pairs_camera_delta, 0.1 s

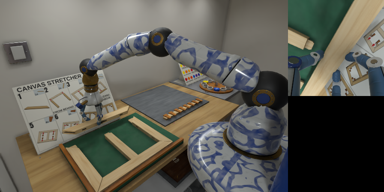R -233 110 828, -1 91 42, -65 -33 68, 45, tips 0 -35 147, 24 15 145, -24 15 145. Base. Camera 1325, -2 -91 -42

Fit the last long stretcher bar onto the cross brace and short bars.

position x=-2 y=+13 z=+4 rotation rx=+0.1 ry=+0.0 rz=-0.2 grip=-15 thumb thumb_x=+0 thumb_y=+16 thumb_z=-5 index index_x=-1 index_y=-11 index_z=-2 middle middle_x=+1 middle_y=-11 middle_z=-3 | base forward=+0 left=+0 turn_left=+0.0
